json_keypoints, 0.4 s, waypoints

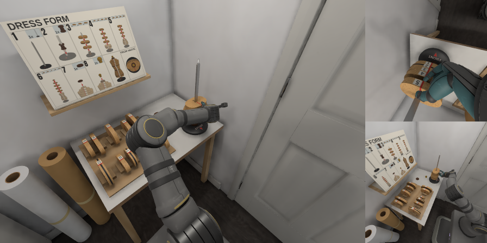R 427 -473 176, 78 -62 -1, 1 3 -100, 18, tips 12 18 104, 13 60 105, 5 37 62. Base. Camera -2 99 716, 52 -52 -67, -71 -71 0
{"arm": {"points": [333.4, -398.8, 177.7, 427.3, -474.0, 195.2, 427.5, -473.0, 157.5], "thumb": [12.2, 17.9, 104.1], "index": [12.6, 59.8, 105.0], "middle": [5.4, 36.7, 62.4]}, "base": [0.0, 0.0, 0.000]}

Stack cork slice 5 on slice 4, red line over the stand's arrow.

{"arm": {"points": [330.3, -363.7, 174.2, 431.7, -428.3, 181.8, 429.8, -430.2, 160.1], "thumb": [13.3, 26.1, 102.6], "index": [13.2, 52.8, 103.5], "middle": [5.4, 36.7, 61.2]}, "base": [0.1, 0.0, 0.000]}
